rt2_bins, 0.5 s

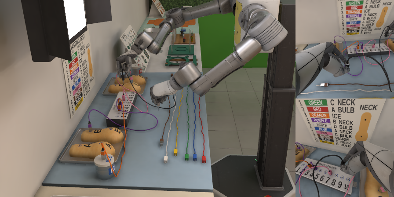R 729 140 157, 0 55 -83, 100 -1 -1, 1, tips 16 38 134, 17 62 135, 7 48 67, -11 46 60. L 512 448 149, 13 -50 -86, -97 -23 -1, 1, tips 17 -38 134, 20 -62 136, 7 -49 68, -11 -46 60. Base. Camera 372 1857 801, 12 -90 -41, -99 -11 -5

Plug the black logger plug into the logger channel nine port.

0 128 129 112 131 128 127 255 127 119 132 127 137 132 128 129 128 128 128 128 127 125 131 117 127 130 254 128 138 132 126 120 132 128 128 128 128 128 128 128 128 128
